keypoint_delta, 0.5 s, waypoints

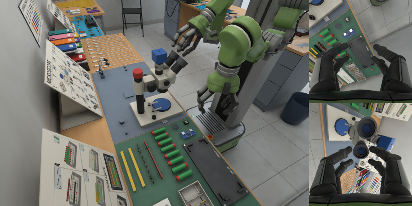R 110 320 665, -63 71 -31, -51 -69 -52, 40, tips 19 -27 147, 18 29 147, -18 28 147, -18 -28 147. L 213 414 402, 1 100 0, 100 -1 -8, 59, tips 18 38 147, 18 -37 147, -18 -38 147, -18 38 147. Base. Camera 614, 0 70 72, 100 0 0

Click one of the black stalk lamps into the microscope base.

R453495579556515480558549494t499504500i500494500m500495500r500505500 L500500500496500501505500500t500500500i500500500m500500500r500500500 B500500500
